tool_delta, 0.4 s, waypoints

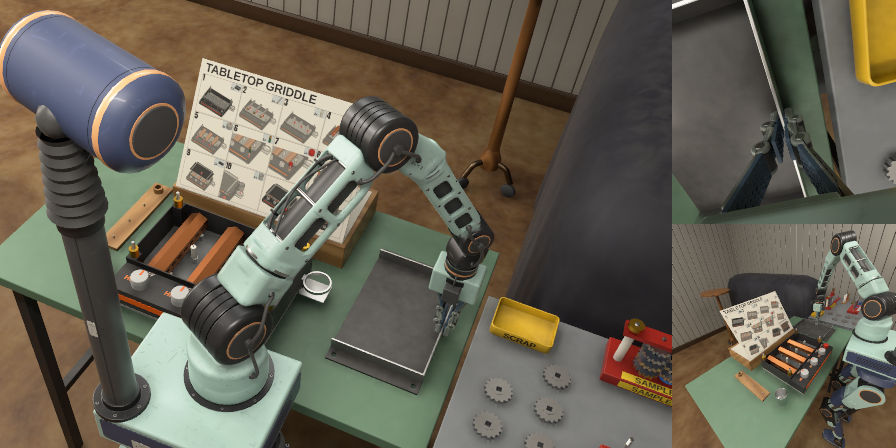R 320 1217 954, 0 100 0, 92 0 -40, 3. Base. Camera 1241, 5 70 71, 100 -8 0

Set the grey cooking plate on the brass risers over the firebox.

R497500433503500500497 B500500500
